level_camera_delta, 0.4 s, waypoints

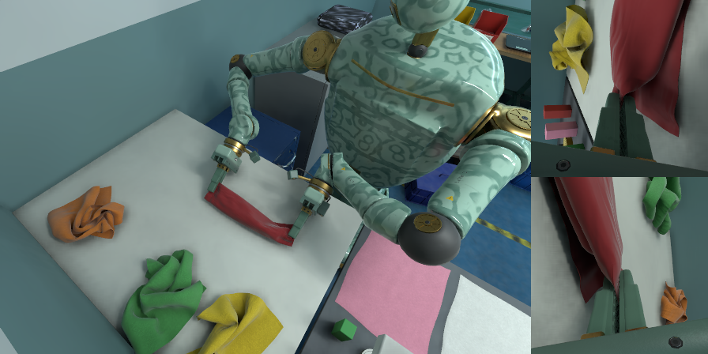R -133 592 406, -42 45 -79, -22 -89 -39, 3. L 98 593 268, -51 44 -74, 23 90 37, 3. Base. Camera 1405, 3 79 61, 100 -4 0

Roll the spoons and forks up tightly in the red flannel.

R502506501503500497501 L500505501504500499497 B500500500
